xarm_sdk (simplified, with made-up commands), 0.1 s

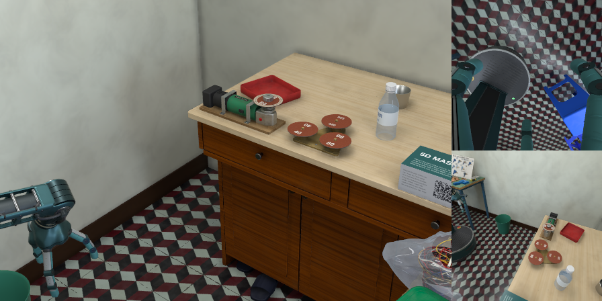R 321 7 15, 8 -6 -99, 9 -99 7, 140, tips 0 -78 153, 68 39 153, -68 39 153. Base. Camera -335 -1019 1014, 67 53 -51, 60 -80 -3
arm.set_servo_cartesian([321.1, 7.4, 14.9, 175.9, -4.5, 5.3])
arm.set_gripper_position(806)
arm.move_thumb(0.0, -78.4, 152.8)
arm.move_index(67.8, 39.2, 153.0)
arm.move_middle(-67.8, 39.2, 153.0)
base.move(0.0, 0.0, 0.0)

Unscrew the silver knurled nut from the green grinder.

arm.set_servo_cartesian([327.1, 6.5, 30.9, 177.0, -6.3, -0.8])
arm.set_gripper_position(709)
arm.move_thumb(0.0, -69.4, 152.9)
arm.move_index(58.8, 34.2, 153.0)
arm.move_middle(-58.8, 34.2, 153.0)
